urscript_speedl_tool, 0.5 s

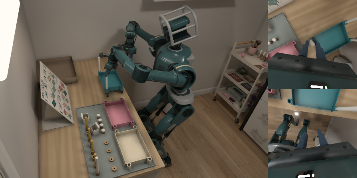R 13 826 1428, -1 100 0, -66 0 75, 34. L -136 837 1237, -32 94 12, 33 -1 94, 25. Base. Camera 1049, 4 61 79, 100 -7 0

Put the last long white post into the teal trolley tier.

speedl(in_tool([0.000, 0.000, 0.000, 0.00, 0.00, 0.00]), a=5) # right
rq_move(176) # right
speedl(in_tool([-0.025, -0.135, -0.076, 0.09, 0.03, -0.24]), a=5) # left
rq_move(191) # left
set_base([0.000, 0.000, 0.000])
